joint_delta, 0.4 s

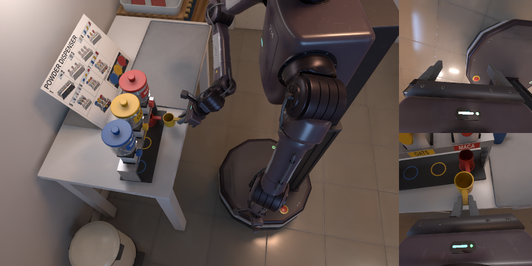R joints 39 28 -106 102 44 -80 -112, 417 -50 825, 65 -12 -75, -18 -98 1, 13. L joints 16 24 -122 42 -2 -13 119, 116 274 472, 0 0 -100, 0 -100 0, 110. Torso joints 807. Base. Camera 294 584 1807, 4 -50 -87, -100 1 -6

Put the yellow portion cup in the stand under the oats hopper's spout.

R454374611366403520492487 B500500500
